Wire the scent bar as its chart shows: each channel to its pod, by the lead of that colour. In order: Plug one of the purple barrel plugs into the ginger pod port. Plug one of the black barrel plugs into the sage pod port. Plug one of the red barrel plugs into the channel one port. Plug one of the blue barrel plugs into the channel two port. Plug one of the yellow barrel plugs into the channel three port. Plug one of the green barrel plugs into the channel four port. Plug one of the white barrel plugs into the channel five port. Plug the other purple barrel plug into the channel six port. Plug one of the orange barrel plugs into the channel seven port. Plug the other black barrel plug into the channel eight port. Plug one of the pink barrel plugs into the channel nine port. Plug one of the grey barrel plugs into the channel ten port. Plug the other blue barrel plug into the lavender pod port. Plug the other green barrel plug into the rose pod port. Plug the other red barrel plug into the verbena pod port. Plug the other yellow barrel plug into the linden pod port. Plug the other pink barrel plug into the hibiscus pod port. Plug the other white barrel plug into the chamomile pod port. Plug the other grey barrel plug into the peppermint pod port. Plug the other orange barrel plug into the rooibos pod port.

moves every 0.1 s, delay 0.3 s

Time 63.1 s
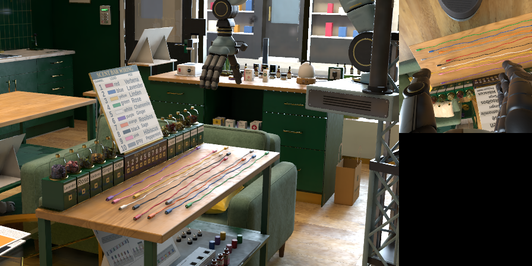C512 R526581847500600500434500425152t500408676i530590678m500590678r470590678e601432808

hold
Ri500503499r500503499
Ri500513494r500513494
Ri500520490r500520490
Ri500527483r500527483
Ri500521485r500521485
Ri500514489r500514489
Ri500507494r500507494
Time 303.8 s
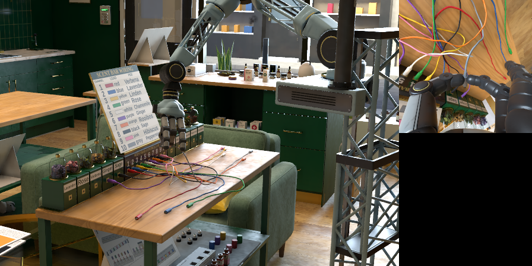C512 R474636800494594466530469410003t500486657i530595676m500512660r470594677e543488868

R513513554495519499500
R513513554495519500500
R512515554494518500500
R509517553494518500500
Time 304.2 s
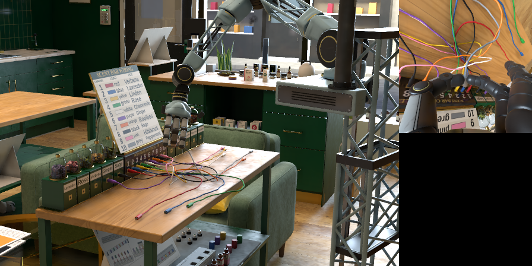C512 R478640822487591461505461408003t500486657i530595676m500512660r470594677e557493883

R503522551494518501500
R497524548495518501500
R492526540496515501500
R489525533497511501500
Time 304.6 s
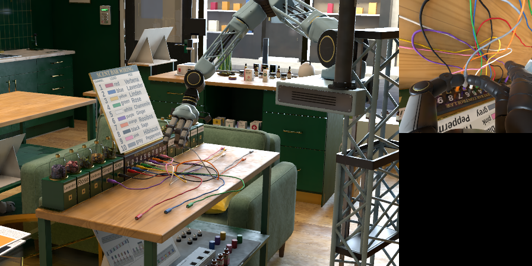C512 R482648846476588458479453414003t500486658i530595676m500512660r470594677e576504899

R489521523498506501500
R491516516500503501500t500514491m500477485
R495508509t500513492i500499501m500479487r500499500
R498503503t500510494i500496502m500484491r500497501
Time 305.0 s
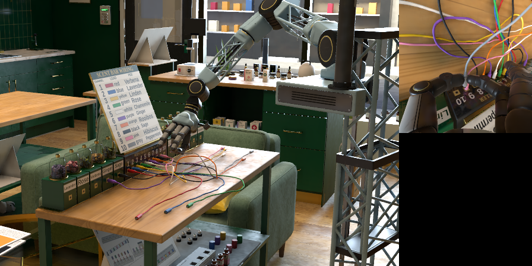C512 R478658860468585458466448422003t500486658i530595676m500512660r470594677e581517905

R500500500500501500500t500507496i500497501m500488494
Ri500499500r500499500
Ri500502499m500488493r500501499
hold
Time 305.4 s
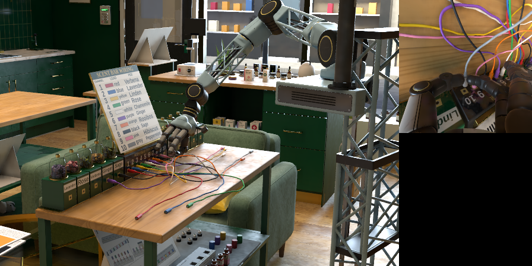C512 R477660862467585459465448422003t500486658i530592678m500512660r470592677e580519905

hold
Ri500503499r500502500
Ri500515492r500513494
Ri500515492r500515492
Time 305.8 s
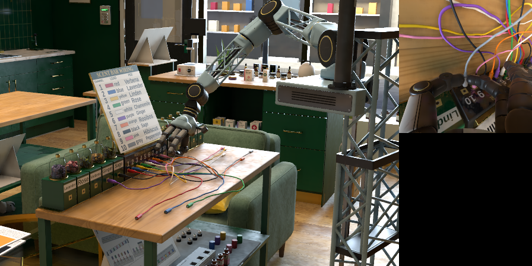C512 R477660862467585459464448422003t500486658i530593677m500512660r470593677e580519905

Ri500515491r500515491
Ri500515490r500515490
Ri500514490r500514490
Ri500512491r500511492
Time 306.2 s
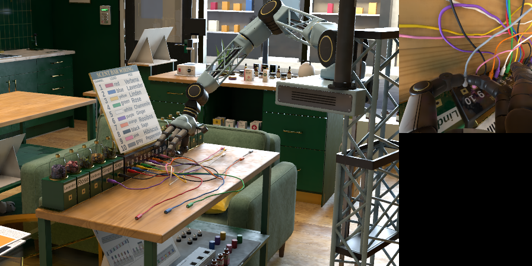C512 R477660862467585459464448422003t500486658i530607670m500512660r470605671e580519905

Ri500508493r500508494
Rr500506495
hold
hold
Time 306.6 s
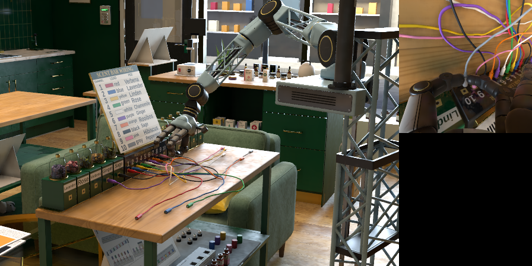C512 R477660862467585459464448422003t500486658i530623658m500512660r470621660e580519905

R496501501500499499500
R492501503
R492501503
R495500502
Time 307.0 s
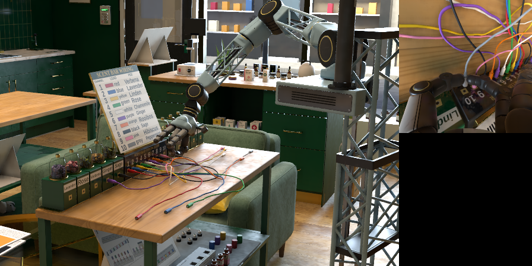C512 R476660862468585459464449422003t500486658i530622659m500512660r470626656e580520905

R497500501
R496499501
R496500502
R497499502
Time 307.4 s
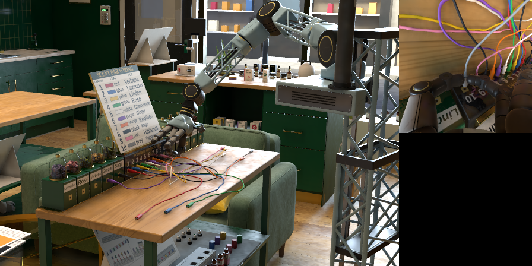C512 R474660863468585458465449422003t500486658i530622659m500512660r470626656e579521905

hold
R499499501
hold
hold
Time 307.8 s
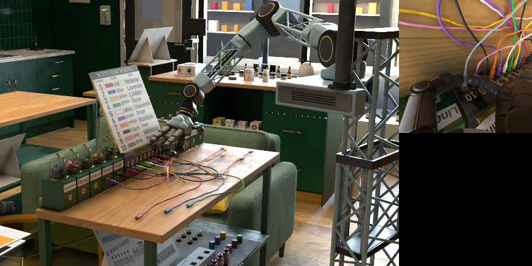C512 R473660864468585458465449422004t500485658i530622659m500512660r470626656e578521905

hold
hold
hold
hold
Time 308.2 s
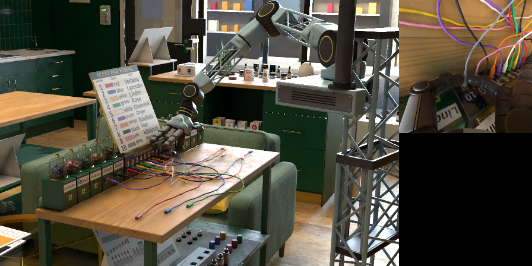C512 R473660864468585458465449422004t500485658i530622659m500512660r470626656e578521905

hold
hold
hold
R499499501499498498500t500502499i500502498m500496498r500498502
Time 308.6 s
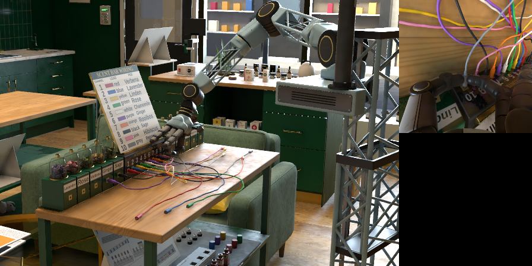C512 R473660864468585458465449422004t500485658i530622659m500512660r470626656e578521905

R498499502498497497500t500505497i500499500m500491495r500494505
R498499501499497498500t500509495i500496503m500485491r500493506
Rt500514491i500494505m500479486r500492506
Rt500515490i500495504m500477484r500492506
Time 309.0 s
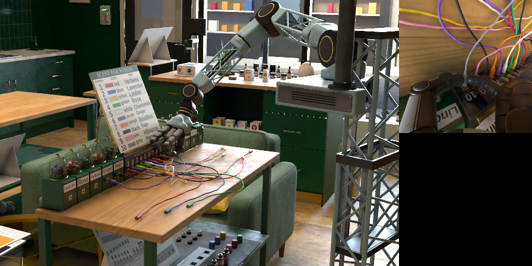C512 R473660864470585457465449422004t500485658i530621660m500512660r470625657e577522905

R499500501t500517489i500496503m500475482r500492506
Ri500496503
Rr500492506
R497500501500499500500i500497502
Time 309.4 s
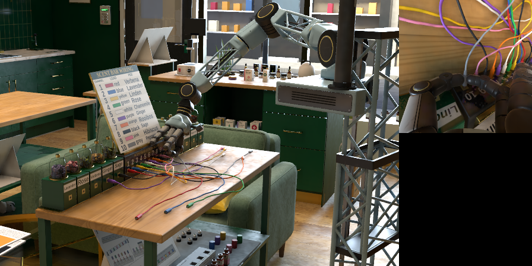C512 R472660864472585456466448421004t500485658i530612667m500512660r470619662e577523905

R496500502
R494500503501499499500
R492500504501499499500
R491500504501499500500
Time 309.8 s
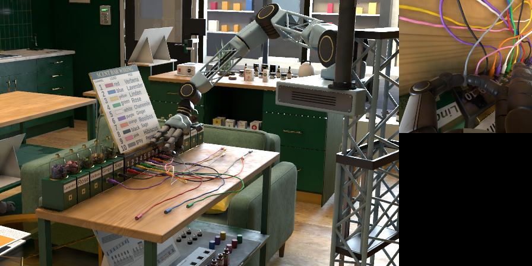C512 R472660864472585455467448421003t500485658i530608670m500512660r470618662e577524905

R490500504
R489499505501500499500
R489499504
R489499504
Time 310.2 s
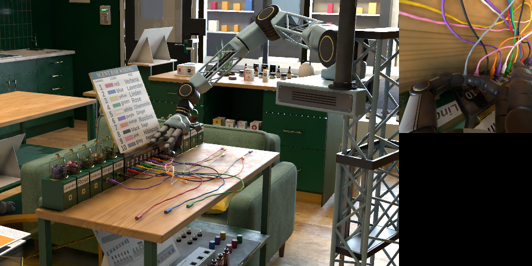C512 R471660865473585455469448421003t500485658i530608670m500512660r470618662e577526905

R490499504
R493499503
R496499501
R498499500
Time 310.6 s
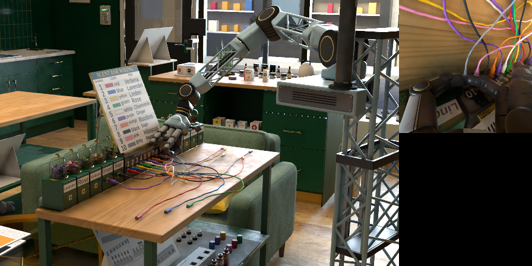C512 R471660865472585455471448420003t500485658i530608670m500512660r470618662e577526905

R499499500
R497499500
R495499501
R494499502
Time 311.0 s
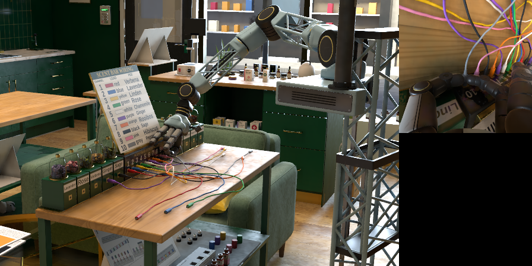C512 R471660865472585455470448420003t500485658i530608670m500512660r470618662e577526905

R493499503
hold
R494499502
hold
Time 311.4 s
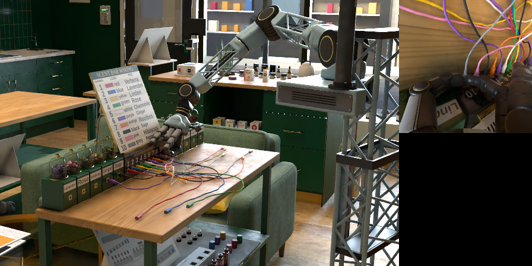C512 R471660865472585455470448420003t500485658i530608670m500512660r470618662e577526905

hold
R496499501t500509495m500486492r500496503
R497499501t500500499m500499500r500500501
Rt500499500m500501500
Rt500499500
Rt500499500m500501500r500499500
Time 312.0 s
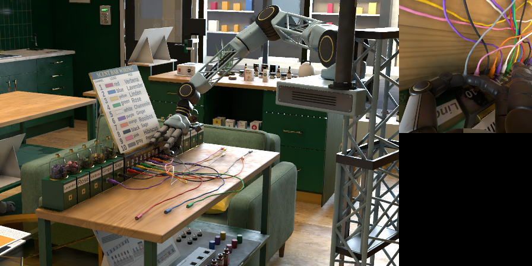C512 R471660865472585455470448420004t500485658i530608670m500512661r470618662e577526905

R497499501t500498500m500502500r500498501
R499496502t500494500i500501499m500506500r500500499
R502491504t500494500i500509494m500506500r500504497
R506486506i500510493
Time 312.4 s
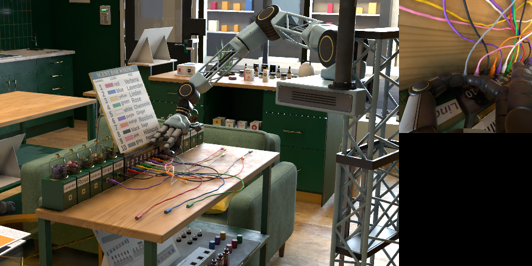C512 R471660865472585455470448420006t500484658i530608670m500513661r470618662e577526905

R510484507t500498500i500511491r500505496
R514485505i500509492r500504497
R514486503i500507494
R510491501i500505496
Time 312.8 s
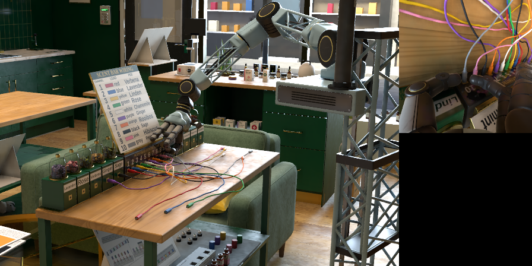C512 R473656867473585456469449420017t500479658i530617664m500519661r470622659e579521905

R504496501
hold
Rt500501500
Rm500500499
